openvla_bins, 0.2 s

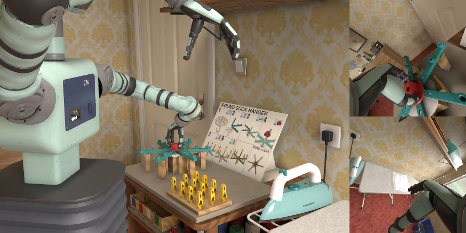R 74 -127 749, 3 98 20, 98 1 -20, 81, tips 13 -10 103, 18 89 104, 3 90 105. L 4 121 1561, 3 98 20, 72 12 -69, 28, tips 12 -16 104, 17 -56 105, 3 -58 106. Base. Camera 567, -3 -98 -20

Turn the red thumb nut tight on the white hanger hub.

128 128 128 128 128 128 255 128 128 128 128 128 128 128 128 128 128 128 129 128 115 126 98 128 131 128 128 127 128 128 126 128 128 128 128
